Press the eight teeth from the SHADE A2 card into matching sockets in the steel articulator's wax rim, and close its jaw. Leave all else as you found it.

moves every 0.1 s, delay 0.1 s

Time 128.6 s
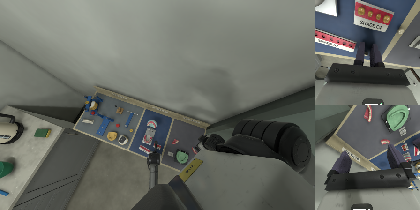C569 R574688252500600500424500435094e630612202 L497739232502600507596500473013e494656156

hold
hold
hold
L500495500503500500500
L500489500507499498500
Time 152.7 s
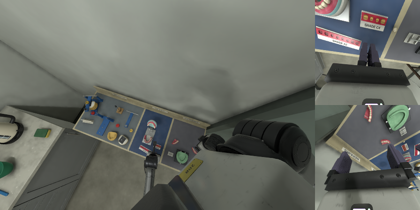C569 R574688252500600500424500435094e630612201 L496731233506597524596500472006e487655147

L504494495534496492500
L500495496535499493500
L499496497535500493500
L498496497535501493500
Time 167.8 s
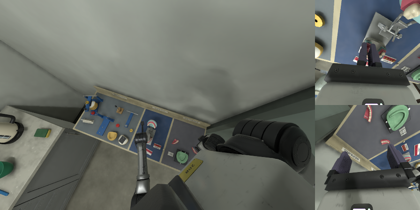C569 R574688252500600500424500435094e630612202 L476726268501599517600500491008e484660182

L500505500
L500504501
L500503500
L500503500
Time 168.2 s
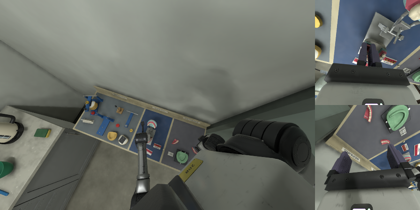C569 R574688252500600500424500435094e630612202 L476728268501599517600500491008e484660182

L500503500
L500503500
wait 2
L500501500
L500500500500500500510
L500500500500500500509
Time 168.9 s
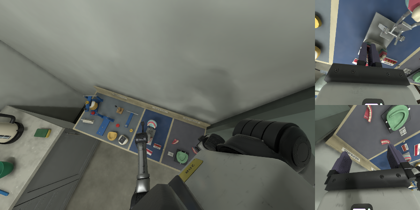C569 R574688252500600500424500435094e630612202 L476729268501599517600500491008e484660183

hold
hold
hold
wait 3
L500495500500501500500
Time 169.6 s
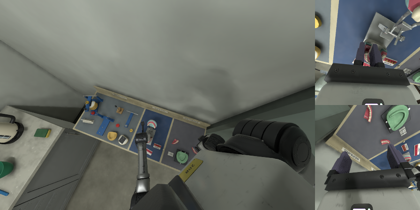C569 R574688252500600500424500435094e630612202 L476729268501599517600500491017e484660183

L501490499500502500500
L505488497500508500500
L509490496500514500500
L514494493500523500500
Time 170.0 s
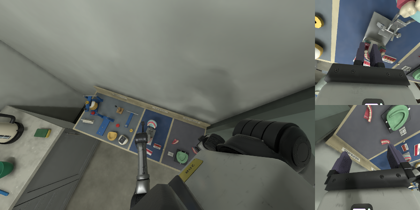C569 R574688252500600500424500435094e630612201 L477726268502599517599500486017e484660181

L519498490500531500500
L522500486500538500500
L524500485500542499500
L525500484500544499500
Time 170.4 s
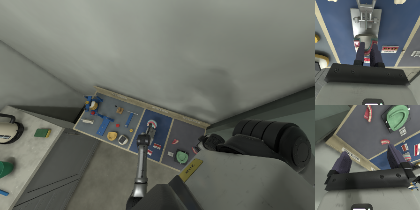C569 R574688252500600500424500435094e630612202 L484724264508599515584501446017e477660177

L524500483500545500500
L523500482499544500500
L522500481499544500500
L521500481500544499500
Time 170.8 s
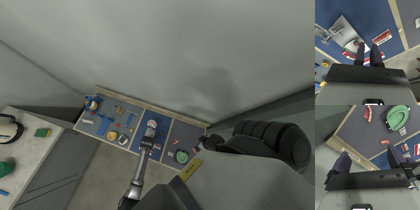C569 R574688252500600500424500435094e630612202 L494724257516599506535500406017e468660177

L520500481500544499500
L519500482500544500500e488498510
L518500482500544500500
L517501482499544500500
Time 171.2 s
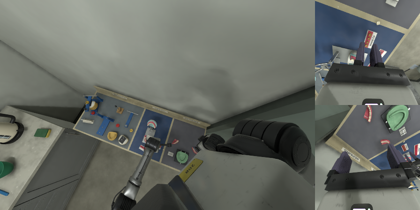C569 R574688253500600500424500435094e630612202 L503724249516599495471500404017e461659180

L515503483499544500500
L515508485500544500500
L514513485500542499500
L511518487499536500500
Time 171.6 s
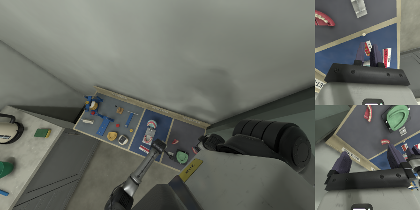C569 R574688253500600500424500435094e630612201 L510726242510599486419500441017e457657186

L509519491499530500500
L506515494500521500500
L503510496500513499500
hold
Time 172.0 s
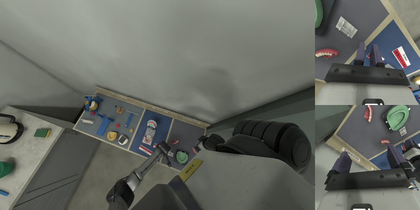C569 R574688253500600500424500435094e630612201 L514733237503598483402499482017e458657193

L501501500500501500500
hold
hold
L499500500
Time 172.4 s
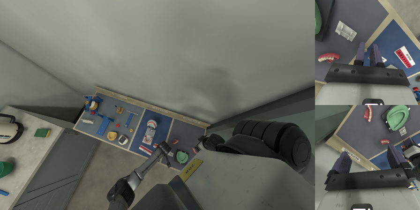C569 R574688252500600500424500435094e630612201 L514734237502598483401500486017e458657193

hold
hold
hold
L501502501
L502504502500499500500
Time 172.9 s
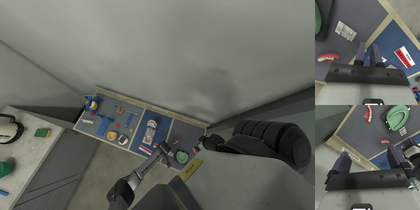C569 R574688252500600500424500435094e630612202 L514734237502598483401500486017e458657193

L502507503
L501509502
L501508501
L501506500
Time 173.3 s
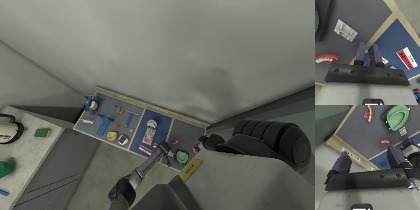C569 R574688253500600500424500435094e630612202 L514737238502598483401500485017e460657194

hold
hold
hold
L499500500500499500483
hold
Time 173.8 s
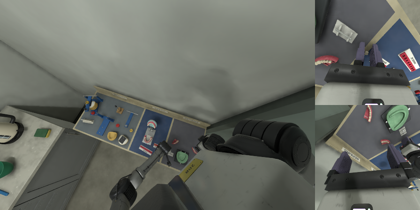C569 R574688252500600500424500435094e630612202 L515738238502598483401500485017e461657195

L500500500
hold
hold
hold
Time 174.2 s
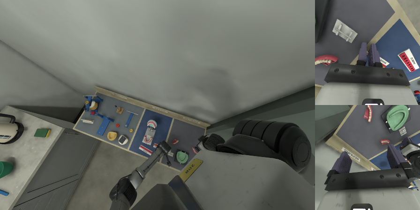C569 R574688252500600500424500435094e630612202 L514738238503598483401500484009e461657195

hold
hold
L500495500
L499488501500498500500
L497477503500492500500
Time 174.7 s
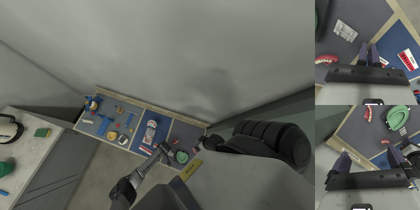C569 R574688252500600500424500435094e630612202 L515737238503598483401500484008e460657194

L494470506500484500500e491500487
L491470510500474500500
L488476512500465500500
L486486516500458500500
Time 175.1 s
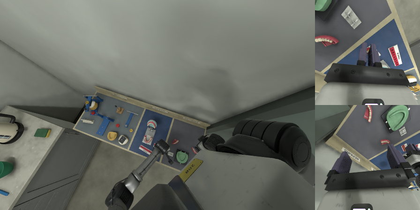C569 R574688252500600500424500435094e630612202 L512726241508598484410500457008e457657190

L484494518500455500500
L483499519500454500500
L481500520500454500500
L480500521500454501500
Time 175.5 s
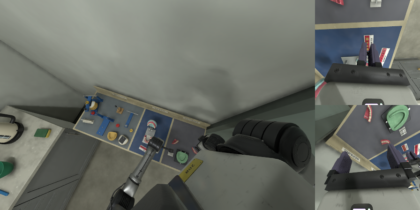C569 R574688252500600500424500435094e630612202 L505723248516598492455500411008e458658183

L479500522500453501500e518504490
L479500521500453500500
L478500521501454500500
L475500521501454501500
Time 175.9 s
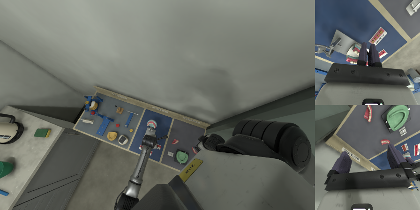C569 R574688252500600500424500435094e630612202 L496723257517598503521499402008e465659179

L474500521500454501500
L474500519500454500500
L474500519500456500500
L476502515500461500500
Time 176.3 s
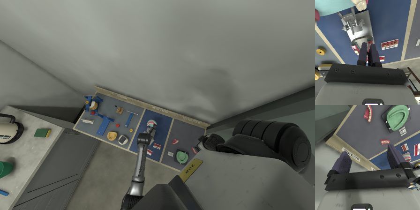C569 R574688253500600500424500435094e630612201 L485723266511598513578500437008e473660180

L480503513500467501500
L486505508500477501500
L492506505500486500500
L495504502500493500500
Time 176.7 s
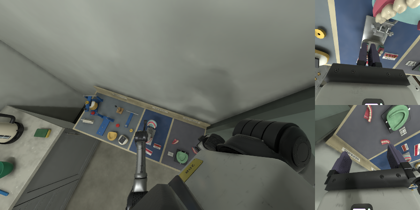C569 R574688253500600500424500435094e630612201 L477724270504599516597500474008e479660183

hold
L500500500
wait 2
L501502500
L501504500
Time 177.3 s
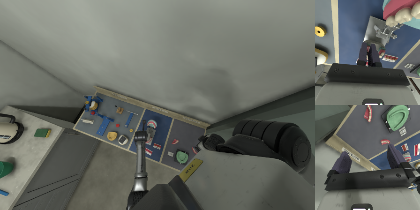C569 R574688252500600500424500435094e630612201 L476725271504599517598500478008e480660184

L500505500
L500506500
L500505500
L500504500
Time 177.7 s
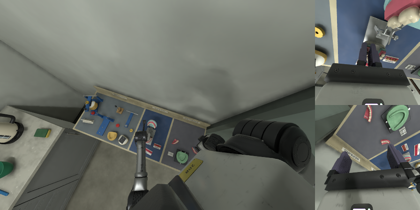C569 R574688252500600500424500435094e630612202 L476727271504599517598500478008e480660184

L500503500
L500503500
L500503500
L500504500
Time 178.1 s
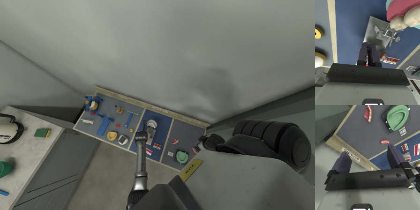C569 R574688252500600500424500435094e630612202 L476729271504599517598500478008e480660185

hold
hold
L500502500
L500501500501500500510
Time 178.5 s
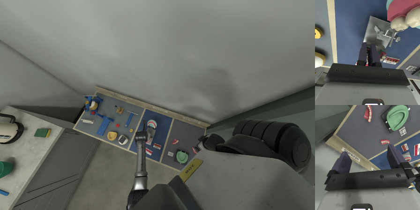C569 R574688252500600500424500435094e630612202 L476729271504599516598500478008e480660185

L500500501501500500509
hold
hold
hold
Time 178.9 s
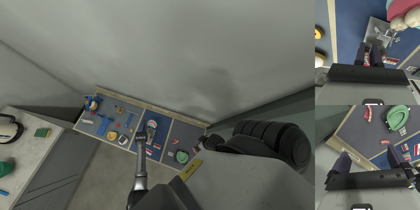C569 R574688253500600500424500435094e630612201 L476729271504598517598500478018e480660185

L500500499
hold
hold
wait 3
L500495500
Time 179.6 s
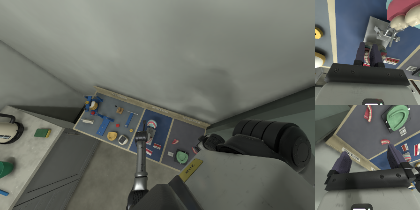C569 R574688252500600500424500435094e630612202 L476729271504598517598500478017e480660185

L500488500
L500477500
L500469500
L500477501e490500496
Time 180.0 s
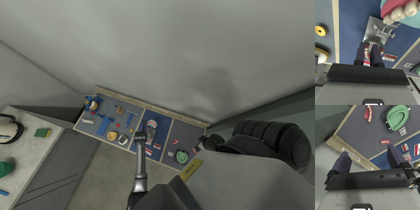C569 R574688252500600500424500435094e630612202 L476722271504598517598500478017e480660183

Le474500499
Le463499501
Le462498503
L500500500e463496505
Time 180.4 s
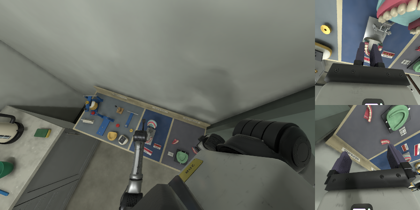C569 R574688252500600500424500435094e630612202 L476718271503598517598500478017e472660182

Le464494507
L500499500500500500540e465493509
L503485503498501500540e474494511
L507465509496502500540e487496516
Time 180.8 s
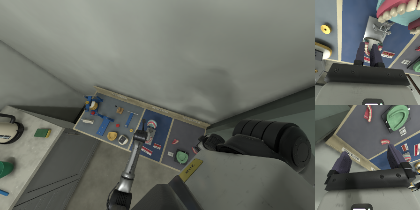C569 R574688252500600500424500435094e630612202 L477718271503599517598501478017e456658185

L514454521493503501540e499495532
L522454531489505503540e506490553
L526464536487506504540e514486562
L525478534487506504540
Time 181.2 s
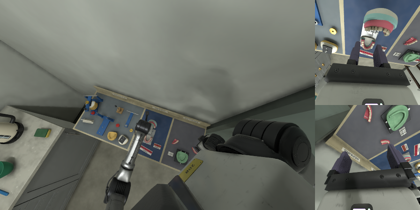C569 R574688252500600500424500435094e630612202 L483699280501600505596500472040e454655198

L519497523490504503540
L511511514494502502540
L504516505497501501500
L501512502
